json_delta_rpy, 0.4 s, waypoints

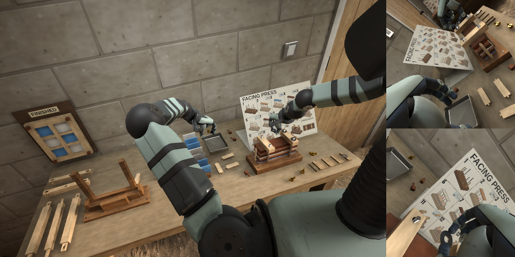R 589 -92 192, 2 0 -100, 100 8 2, 10, tips 14 23 91, 15 54 92, 5 38 54, -9 35 49. L 581 209 219, 1 0 -100, -54 84 0, 41, tips 13 -12 105, 20 -66 105, 5 -66 105, -8 -34 55. Base. Camera -93 236 779, 79 4 -61, -4 -99 -12

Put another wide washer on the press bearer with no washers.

{"right": {"position": {"x": 10.0, "y": 48.7, "z": -20.2}, "rotation": {"roll": 0.1, "pitch": -0.2, "yaw": -0.7}, "grip": 0.00, "thumb": {"thumb_x": 0.2, "thumb_y": 4.0, "thumb_z": -1.3}, "index": {"index_x": 1.0, "index_y": -3.4, "index_z": -1.7}, "middle": {"middle_x": 0.0, "middle_y": 0.1, "middle_z": 0.0}, "ring": {"ring_x": 0.0, "ring_y": 0.0, "ring_z": -0.5}}, "left": {"position": {"x": 0.1, "y": 0.7, "z": -0.3}, "thumb": {"thumb_x": 0.2, "thumb_y": -0.1, "thumb_z": 0.0}, "index": {"index_x": -0.3, "index_y": -0.3, "index_z": 0.0}, "middle": {"middle_x": 0.0, "middle_y": -0.4, "middle_z": -0.1}, "ring": {"ring_x": 0.0, "ring_y": -0.1, "ring_z": -0.5}}, "base": {"forward": 0.1, "left": 0.0, "turn_left": 0.0}}
